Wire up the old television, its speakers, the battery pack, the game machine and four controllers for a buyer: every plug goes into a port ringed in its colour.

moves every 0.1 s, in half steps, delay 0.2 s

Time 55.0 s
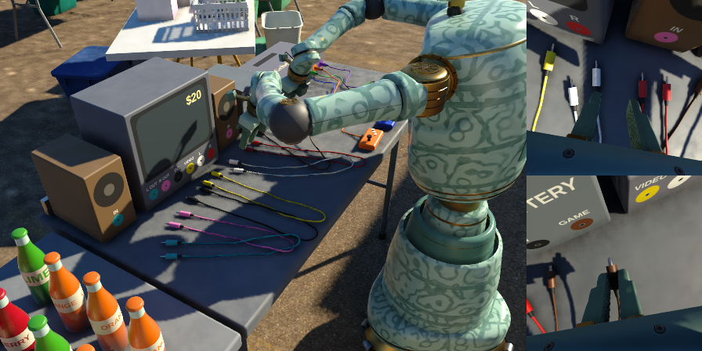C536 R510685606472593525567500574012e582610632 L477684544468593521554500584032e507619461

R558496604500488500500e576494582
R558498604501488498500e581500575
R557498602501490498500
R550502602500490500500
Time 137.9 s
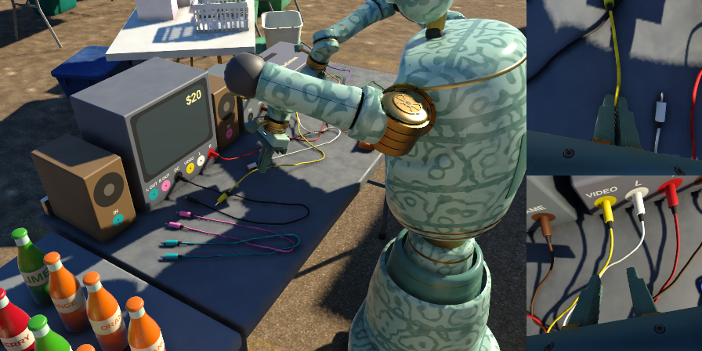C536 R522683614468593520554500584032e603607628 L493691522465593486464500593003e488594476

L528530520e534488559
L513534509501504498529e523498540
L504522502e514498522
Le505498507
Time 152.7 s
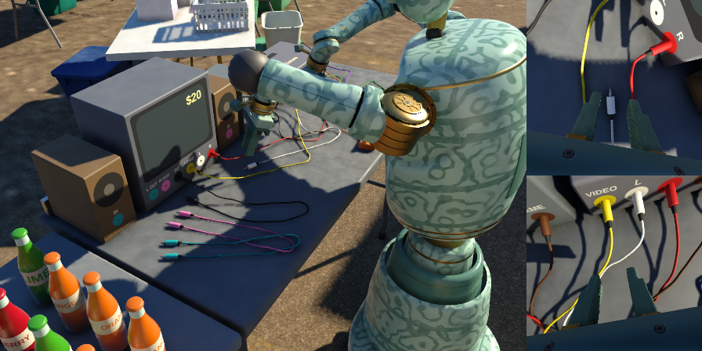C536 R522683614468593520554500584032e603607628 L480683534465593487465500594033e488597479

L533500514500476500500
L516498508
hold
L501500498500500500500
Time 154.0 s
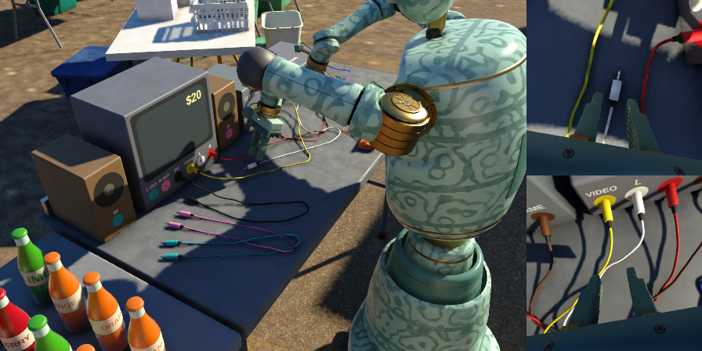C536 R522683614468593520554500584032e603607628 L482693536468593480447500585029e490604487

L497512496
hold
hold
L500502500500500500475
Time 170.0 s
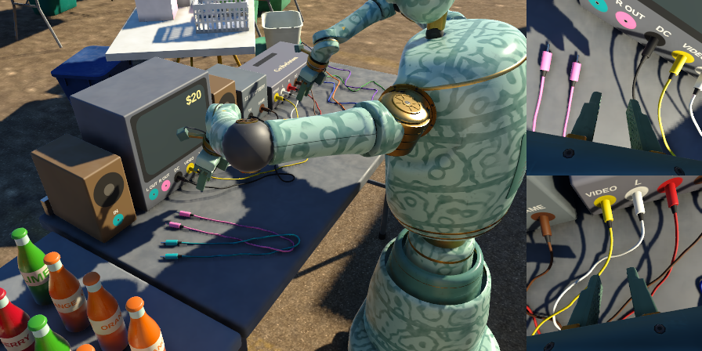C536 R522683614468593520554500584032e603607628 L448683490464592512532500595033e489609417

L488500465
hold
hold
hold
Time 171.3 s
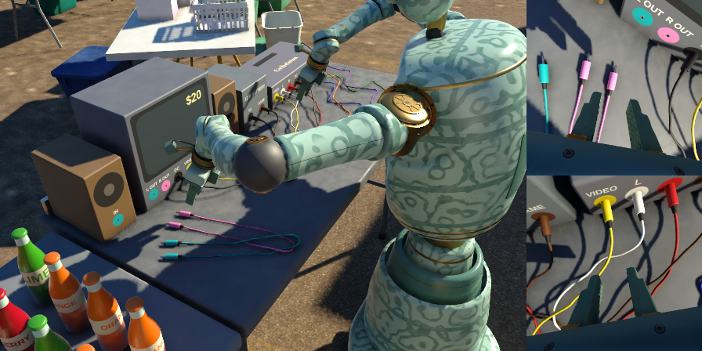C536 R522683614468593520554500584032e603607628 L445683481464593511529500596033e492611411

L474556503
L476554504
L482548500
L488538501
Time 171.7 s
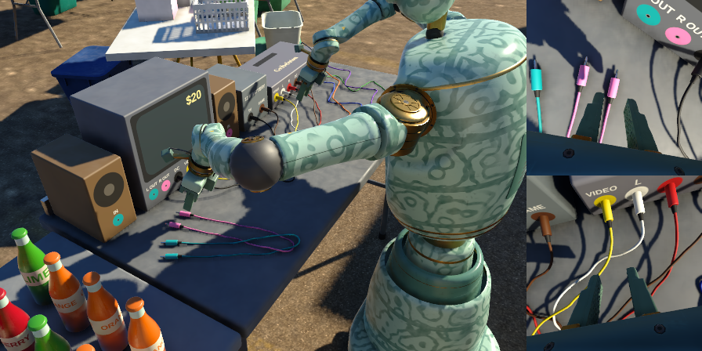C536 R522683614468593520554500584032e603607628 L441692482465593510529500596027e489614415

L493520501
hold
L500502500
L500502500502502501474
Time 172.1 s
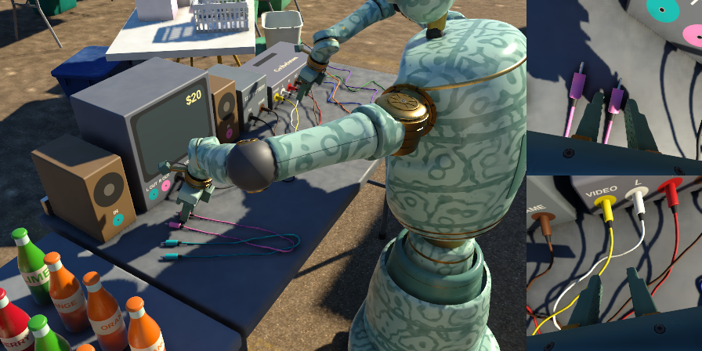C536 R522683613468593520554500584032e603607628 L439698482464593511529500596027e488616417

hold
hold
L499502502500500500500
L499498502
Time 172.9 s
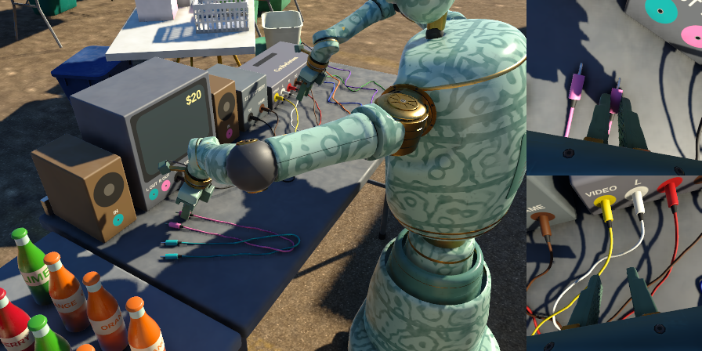C536 R522683614468593520554500584032e603607628 L438695483464593511530500595012e489614416

L539458579498508499500e481468548
L546484592498510499500e475478564
L548496597500510500500e475486574
L548500597503510499500
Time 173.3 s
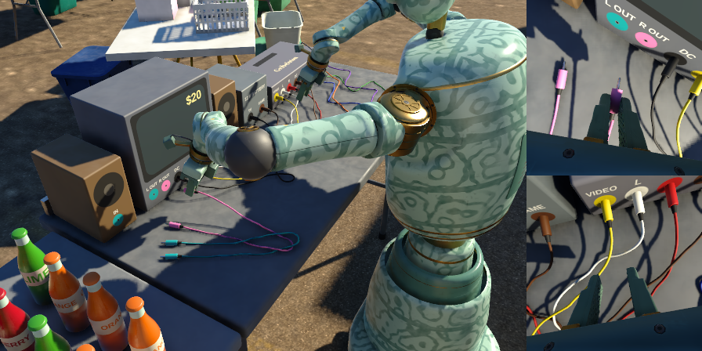C536 R522683614468593520554500584032e603607628 L445684495465593512534501594012e486609424

L550498598503510499500
L551498596501512498500
L550498598500512500500
L548498597500510500500
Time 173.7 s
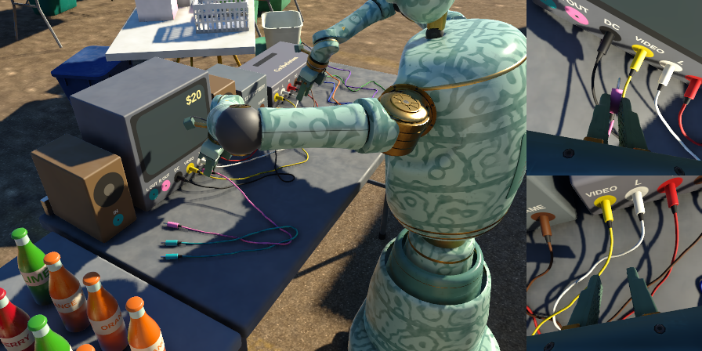C536 R522683614468593520554500584032e603607628 L455684515466593515541500591012e482607441

L550498598500510500500
L548496597500510500500e505494589
L549496595502510501500e511498592
L546498596502510501500e515502588
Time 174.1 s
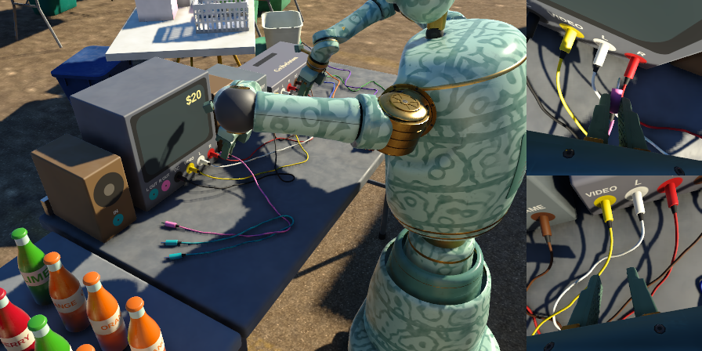C536 R522683614468593520554500584032e603607628 L466684538467593517548501588012e482607460

L537506596501510498500e519514588
L524516592501510498500e522524582
L500526569
L482528542
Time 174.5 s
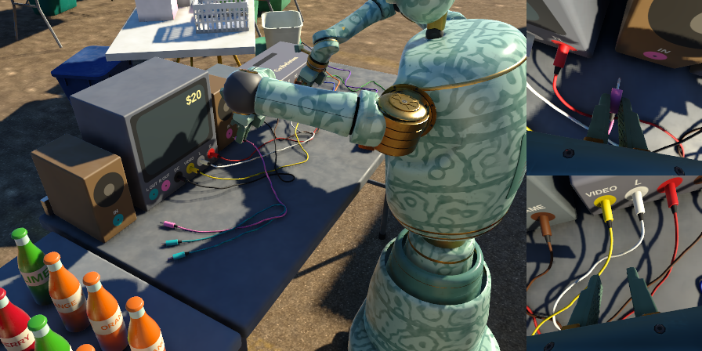C536 R522683614468593520554500584032e603607628 L474685555469593519553501585012e486609478

L480518517
hold
hold
hold
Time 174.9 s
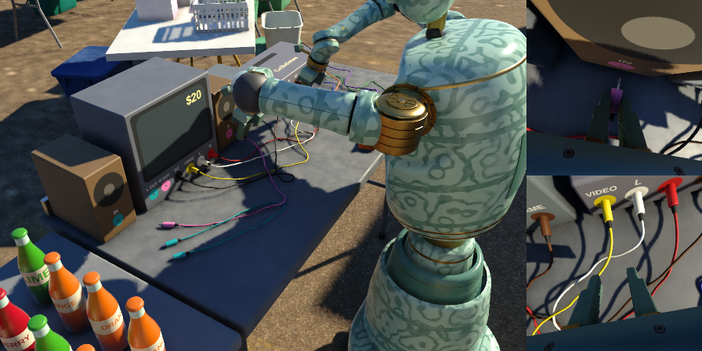C536 R522683614468593520554500584032e603607628 L471690563469593520555500584012e487614483

hold
hold
L499500497
hold
hold
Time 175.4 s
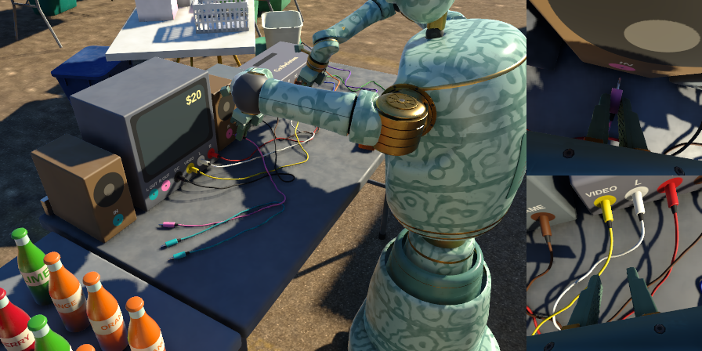C536 R522683614468593520554500584032e603607628 L471690563469593520555500584012e487614483

hold
L494498504502502501500
L487498509
L483498512
L483498512
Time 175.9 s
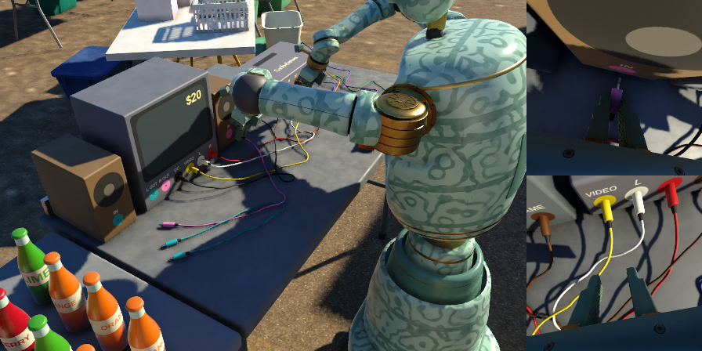C536 R522683614468593520554500584032e603607628 L470690564469593521556500583012e487614483

L481498511
L480498513
L475498515501500503500
L475498515
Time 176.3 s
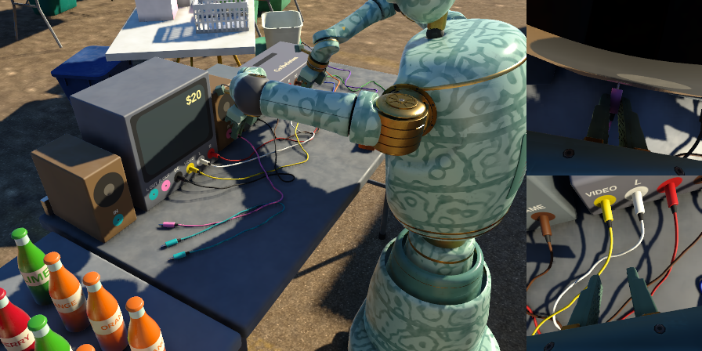C536 R522683613468593520554500584032e603607628 L467690566470593521556500583012e488616485

L476500513
hold
hold
hold
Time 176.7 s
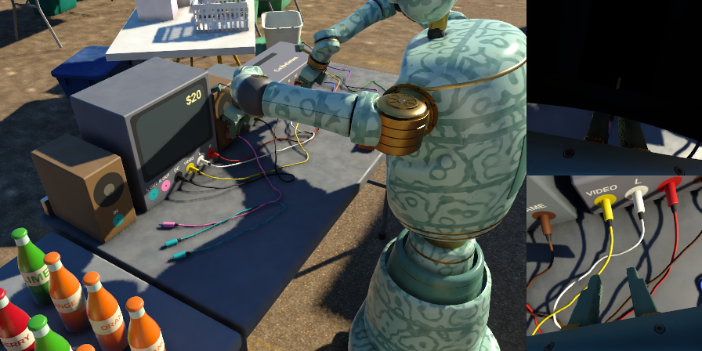C536 R523683613468593520554500584032e603607628 L466690567470593520556500583012e489617487

L492498503
L501498498
L504498497
hold
hold
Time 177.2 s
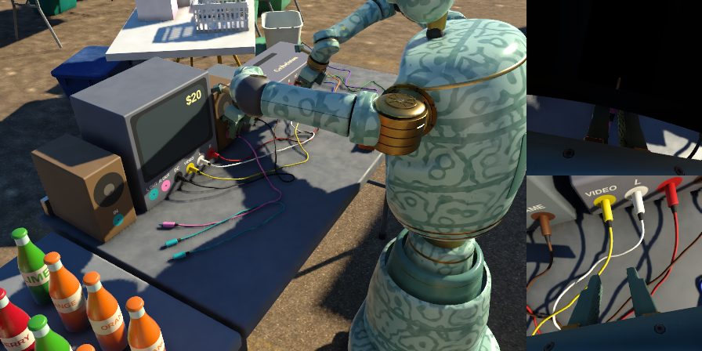C536 R522683614468593520554500584032e603607628 L466690567469593521556500583012e488616486

hold
L503496499500500500520
hold
hold
hold
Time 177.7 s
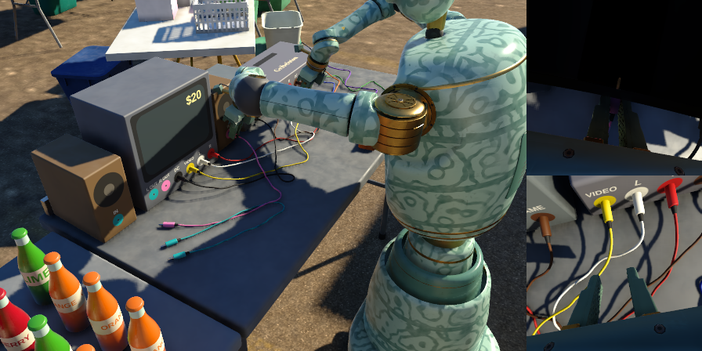C536 R522683614468593520554500584032e603607628 L466689567469593521556500583032e488616486

L502496496
L512476486
L517456470500498500500
L503460439500492500500
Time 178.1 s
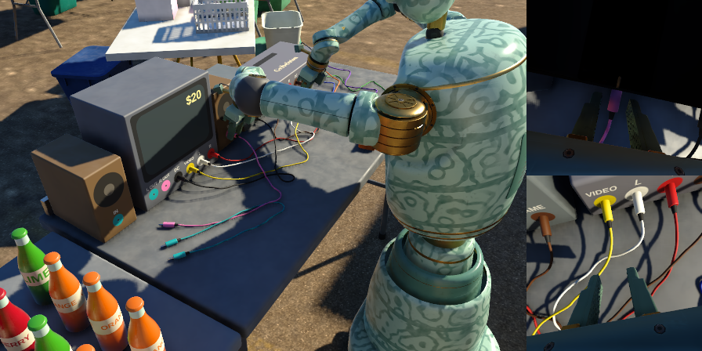C536 R522683614468593520554500584032e603607628 L467688566469593521556500583032e488615484

L483478412500486500500e478464427
L471494396498482499500
L464498396498482499500
L464500396498482499500
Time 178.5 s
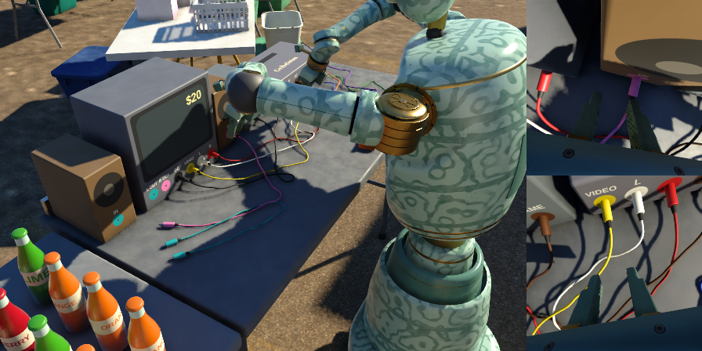C536 R522683614468593520554500584032e603607628 L465682553467592519550500587032e484607471

L463502393500482500500
L465502394500482500500
L464500396498482499500
L463500397498482499500
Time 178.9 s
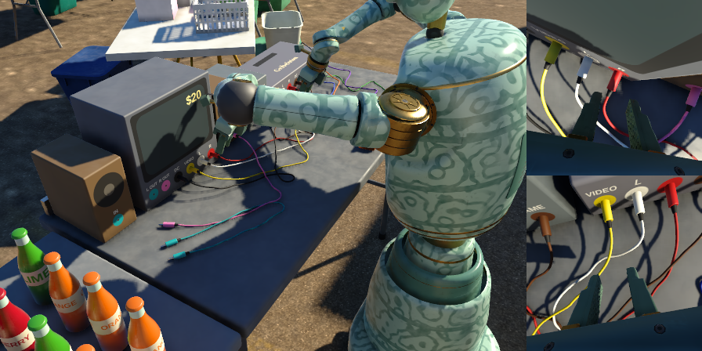C536 R522683614468593520554500584032e603607628 L458683531465592515539500592032e481607452

L464500396500482500500e510498420
L464502396500484500500
L464500396499484502500
L464500396497482501500
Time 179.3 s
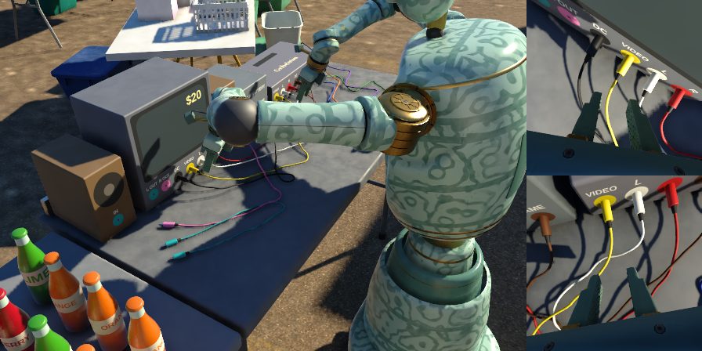C536 R522683614468593520554500584032e603607628 L450683510464593511527499596032e483607434

L464500396498482499500
L464500396500482500500
L466500401500484500500
L473500418500486500500
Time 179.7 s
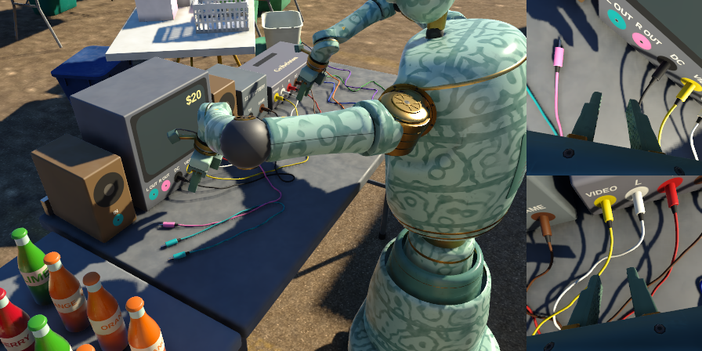C536 R522683614468593520554500584032e603607628 L442683488463593506515500599032e488609418

L480500441500490500500e517502470
L489500468499494502500
hold
L501500498
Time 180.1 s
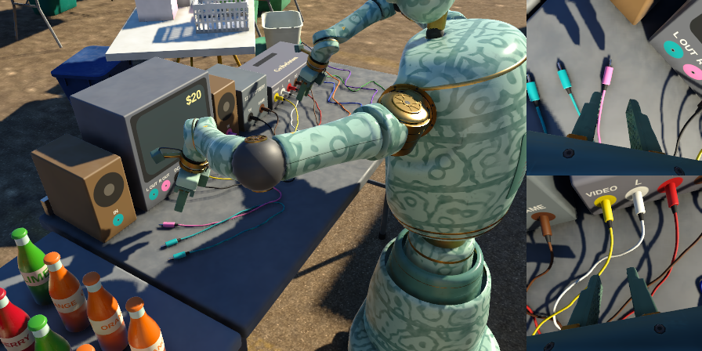C536 R522683614468593520554500584032e603607628 L437683473462593503506499600032e492611411

L500500500498500499500
hold
L502498501
L500502500500500500497
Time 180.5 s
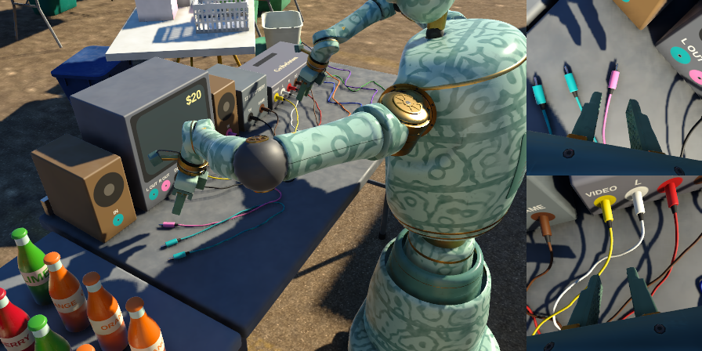C536 R522683614468593520554500584032e603607628 L436683472462593502505500600032e492610411

L489518499
L477538497500502500497
L472552498
L472554498e489528517
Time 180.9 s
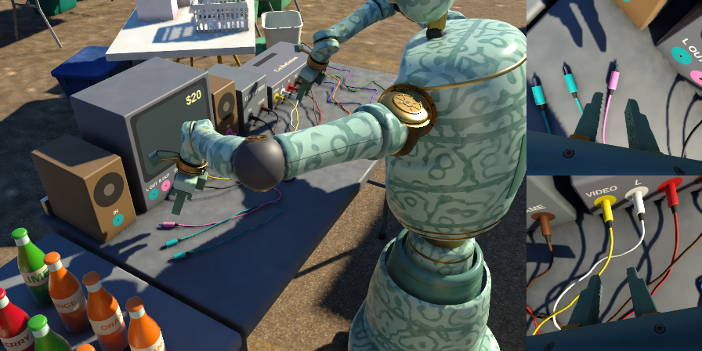C536 R522683614468593520554500584032e603607628 L434687472463593502506500600026e491612413

L479548497
L487538498
L496520500
hold
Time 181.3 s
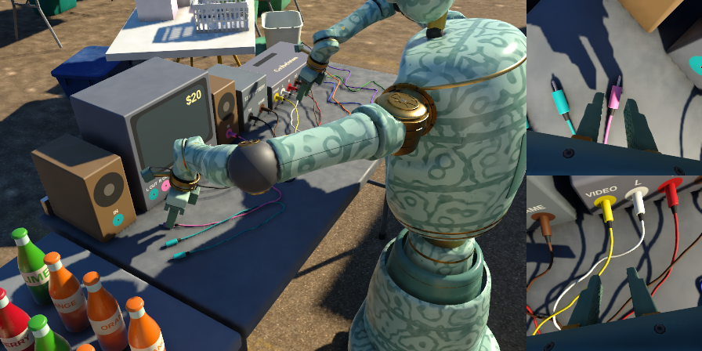C536 R522683613468593520554500584032e603606628 L430697472463593502507500600026e489617417

L498502499
L500502500502500501474
hold
hold
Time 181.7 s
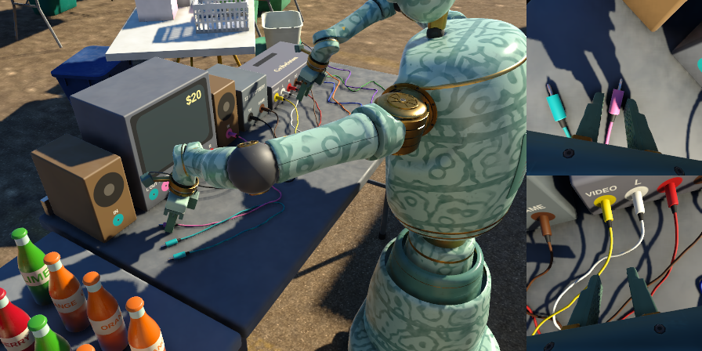C536 R522683614468593520554500584032e603606628 L429698472462593502506500600025e489617417

L499502502500500500500
L499498502
L501472503
L502442505
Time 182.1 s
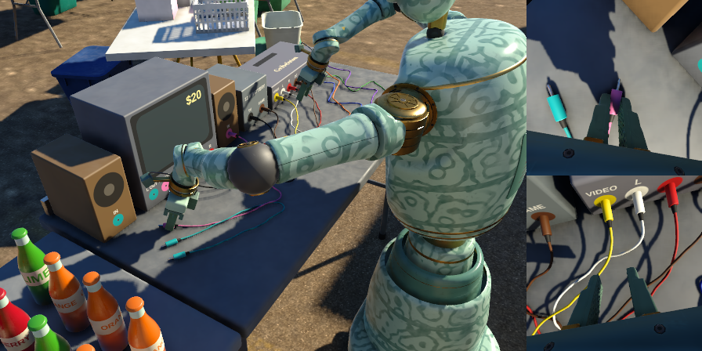C536 R522683614468593520554500584032e603606628 L429698472462593502506500600012e489617417

L507432512500506500500
L511446523500514500500
L511466532500524500500
L513478537500534500500
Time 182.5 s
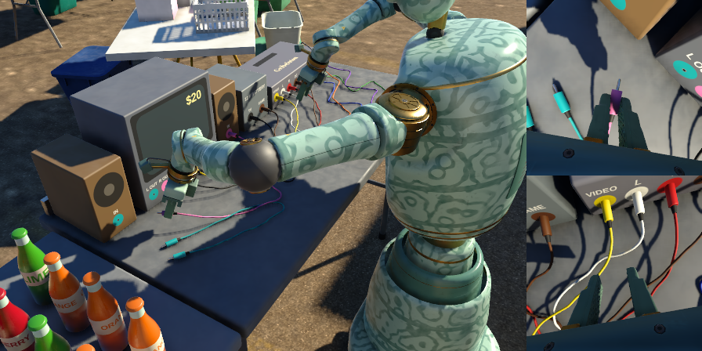C536 R522683614468593520554500584032e603606628 L430687475462593504511500599012e490613415

L517488542502538501500
L518494545502538501500
L517498546500538500500
L515500547500538500500
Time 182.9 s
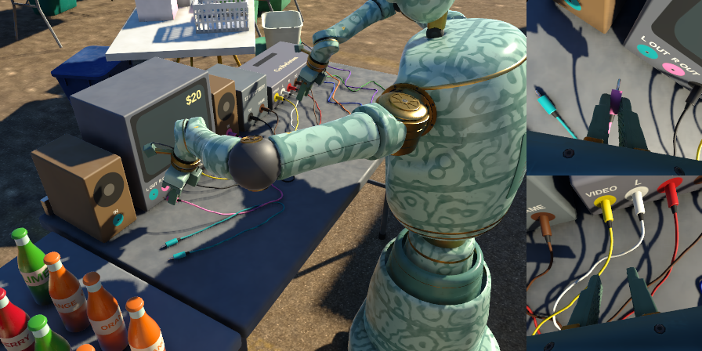C536 R522683614468593520554500584032e603606628 L433684483465593514535500594012e490613415

L507506546502534501500
L498512541502528501500e487502527
L485522535500516500500e485502535
L476526531
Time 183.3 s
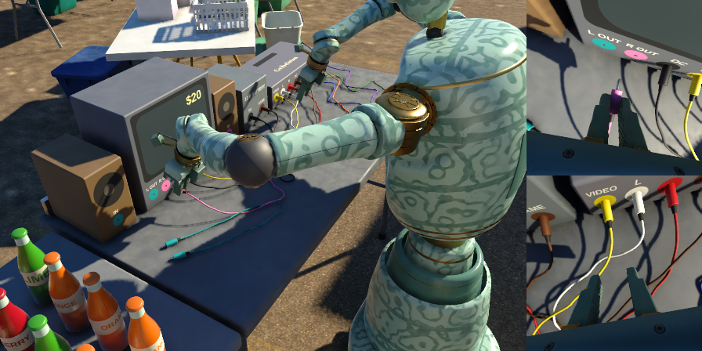C536 R522683613468593520554500584032e603607628 L435686493470593522559500581012e487614420

L482520518
L493508505
hold
hold
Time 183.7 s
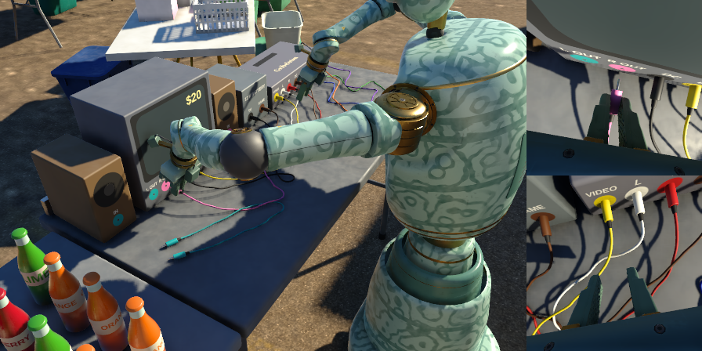C536 R522683614468593520554500584032e603606628 L432690497470593522559500581012e485615426

hold
L496500505
L490500511
L485500513
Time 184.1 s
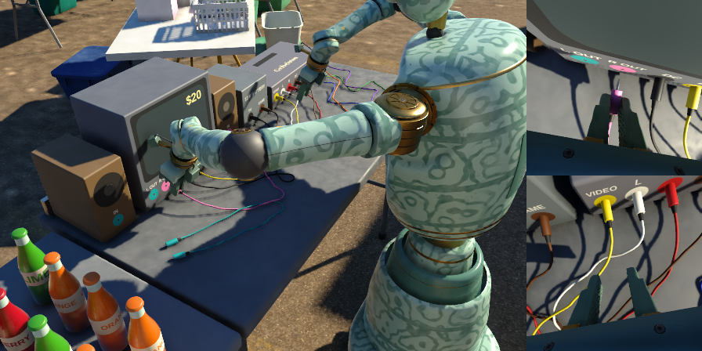C536 R522683613468593520554500584032e603606628 L431690497470593522559500581012e485615426

L482500514
L483500512
L482498514
L480498514501500503500
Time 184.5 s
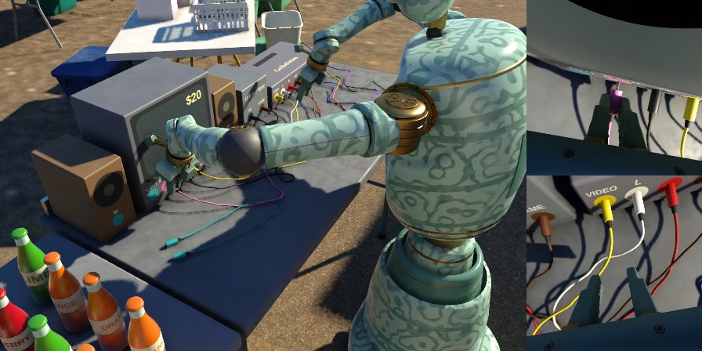C536 R522683613468593520554500584032e603606628 L428690500470593522559500581012e484616430

L477498515
L480498514503500504500
hold
hold
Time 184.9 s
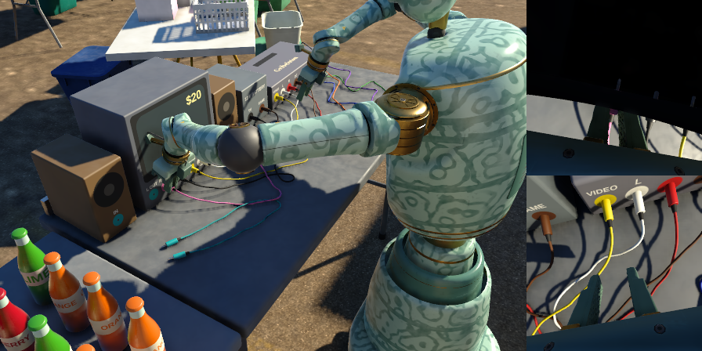C536 R523683613468593520554500584032e602606628 L426690501471593521559500581012e483617433

L495498502
L504498497
L504498497
hold
hold
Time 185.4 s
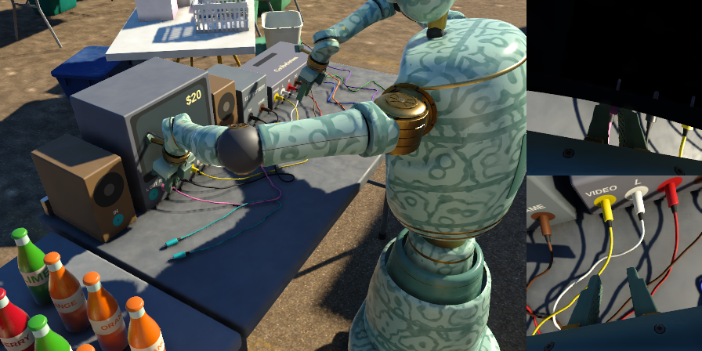C536 R522683614468593520554500584032e603606628 L426690501470593522559500581012e483616431

hold
L504498500500500500520
hold
hold
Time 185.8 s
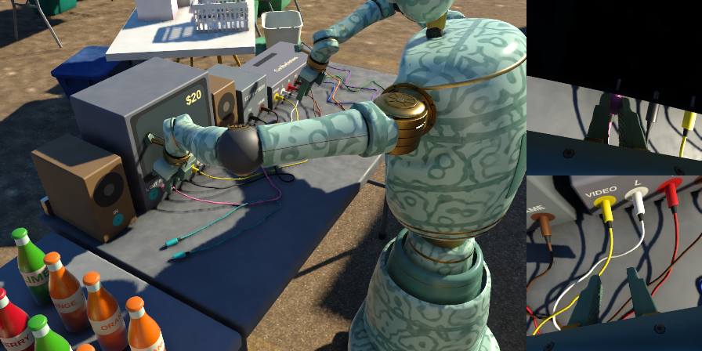C536 R522683614468593520554500584032e603606628 L427690501470593522559500581013e483617431

hold
L501496498
L510478489
L521460479
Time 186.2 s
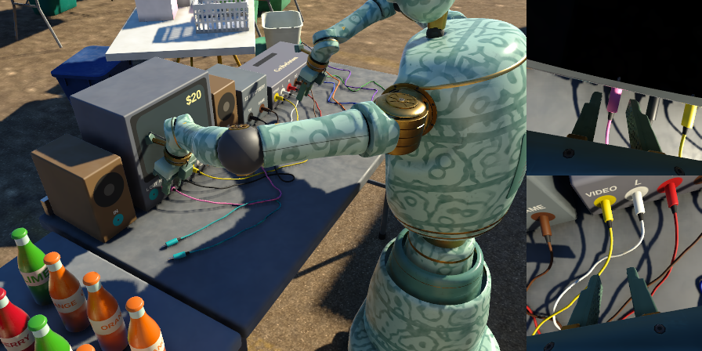C536 R522683614468593520554500584032e603606628 L427690501470593522559500581032e483616431

L523462471500490500500
L518476469500478500500
L513490464500470500500
L510496461499466497500e507488481
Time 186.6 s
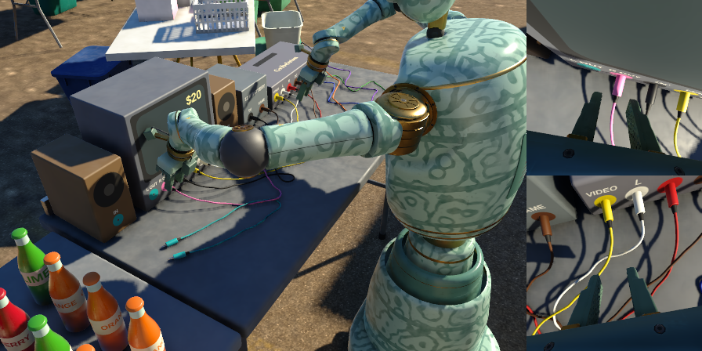C536 R522683614468593520554500584032e603606628 L431683495467592519551500586032e486613424

L510500456499464497500e510486480
L510500458498464499500
L510500456500464500500
L511502454500464500500
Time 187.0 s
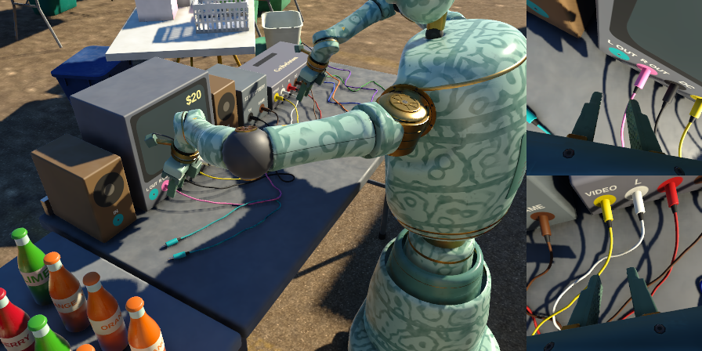C536 R522683614468593520554500584032e603606628 L433683486463593510527500596032e488611420

L510500456498464499500
L510500456498464499500
L510500456499464497500
L511500454501464498500
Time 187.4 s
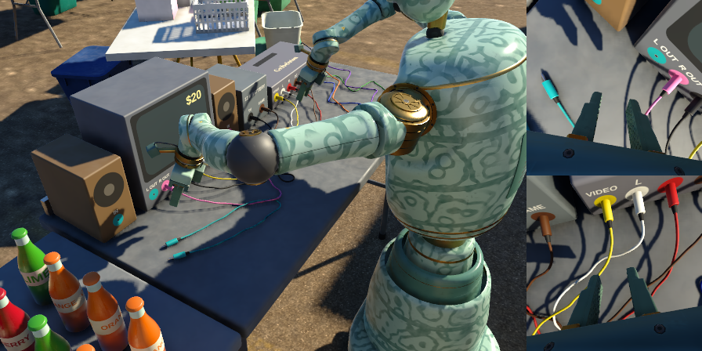C536 R522683614468593520554500584032e603606628 L435683477462592500501500600032e490611416

L512500457500464500500
L512502457498464499500
L512500457498464499500
L512500457498464499500
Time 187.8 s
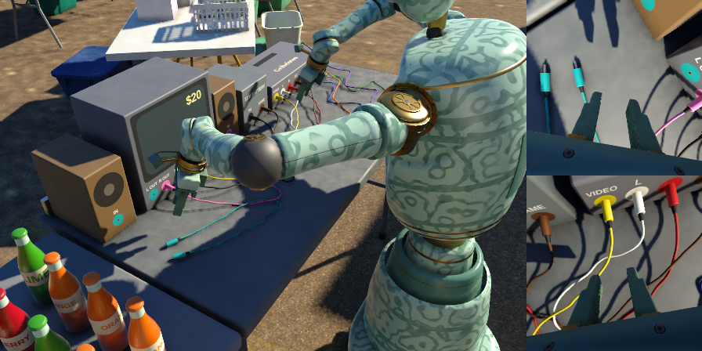C536 R522683614468593520554500584032e603606628 L437683469463593492479500598032e492611412

L512500457500466500500
L511500463500472500500
L507500477500482500500
hold
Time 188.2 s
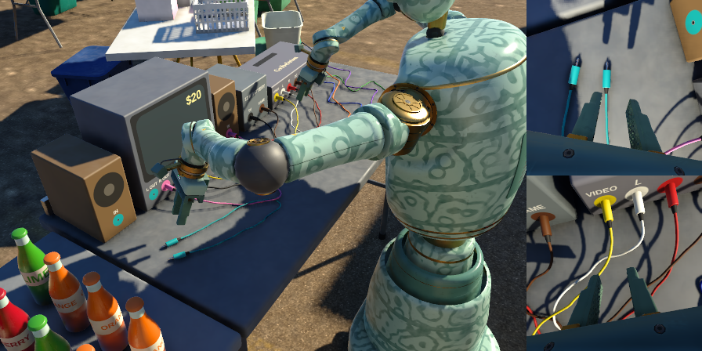C536 R522683614468593520554500584032e603606628 L439683460466592484456500590032e494611409

hold
hold
hold
L491520496500494500497
L482540491498486499494
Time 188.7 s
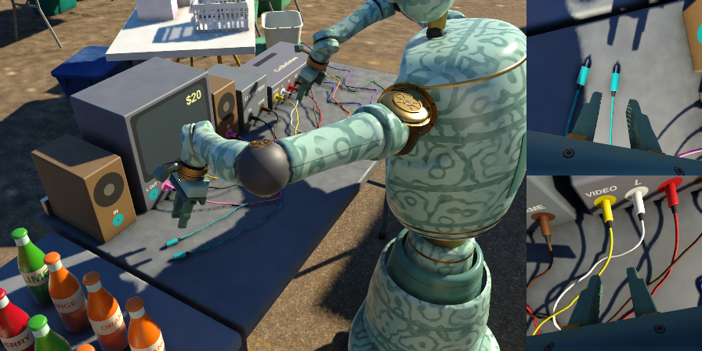C536 R522683614468593520554500584032e603606628 L439684459466592482453500588032e494611409

L478554487498486499500
L479552488499488502500
L485546490
L490536493
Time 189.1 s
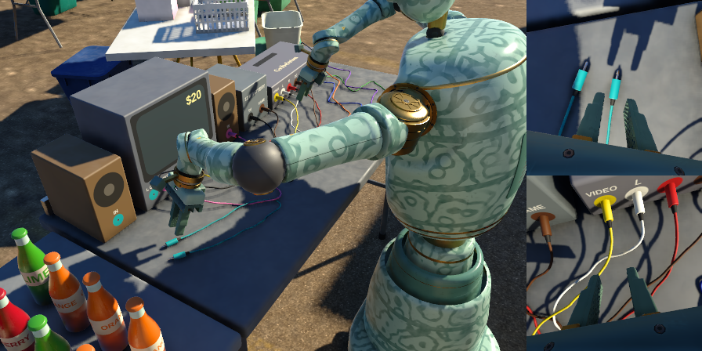C536 R522683614468593520554500584032e603606628 L435692457468592479446501584026e491614413

L495520496
hold
L498504499500500500474
hold
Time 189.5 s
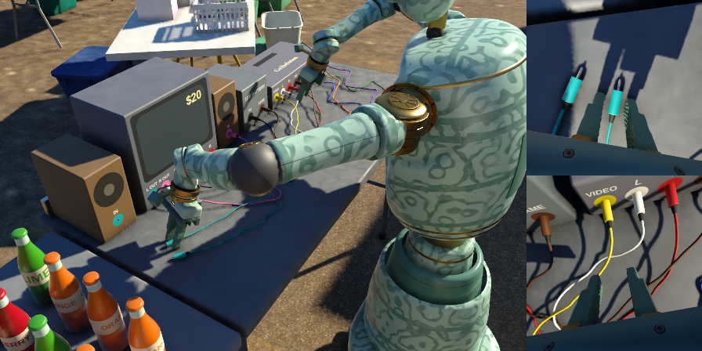C536 R522683614468593520554500584032e603606628 L433698456468592478445500583026e490616415

hold
hold
L500498500
L499472502
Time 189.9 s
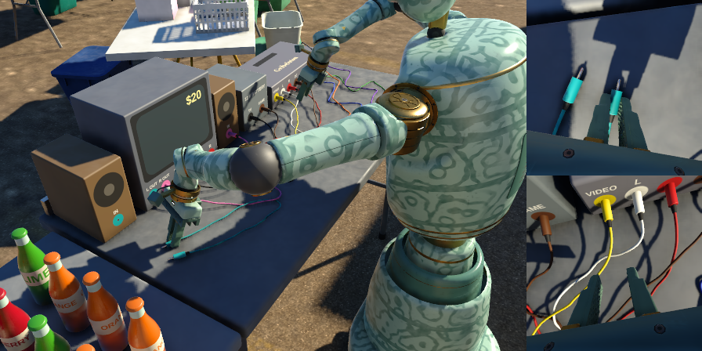C536 R522683614468593520554500584032e603606628 L433698456468592478444501583012e490616415

L500444504
L501436512500504500500
L500450518500510500500
L496468522500522500500
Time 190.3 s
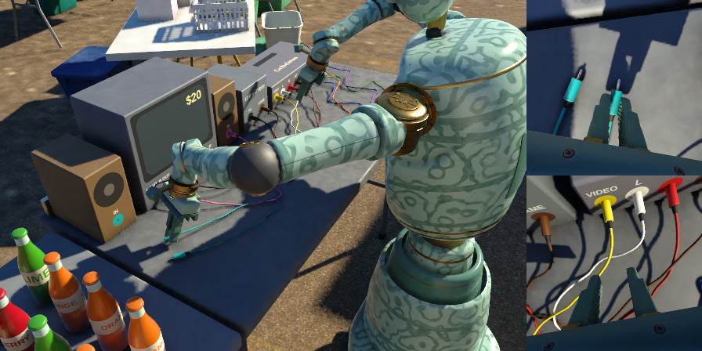C536 R522683614468593520554500584032e603606628 L433689457468592479445500584012e491613413

L497482521500532500500
L497490521502538501500
L497492523502538501500
L498494526500538500500
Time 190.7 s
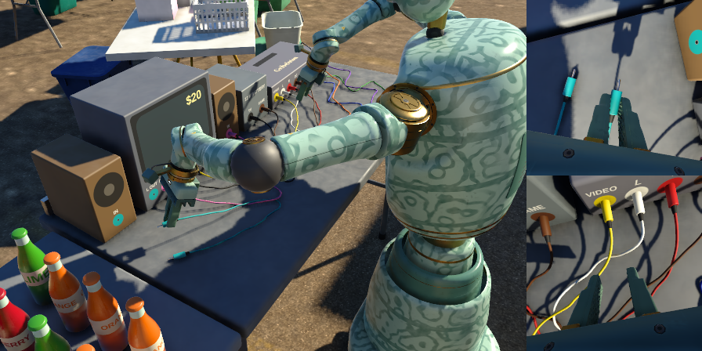C536 R522683614468593520554500584032e603606628 L433685461465592484460501592012e492613412

L498496528500538500500
L498496528502538501500
L498496528502538501500
L498498530502538501500
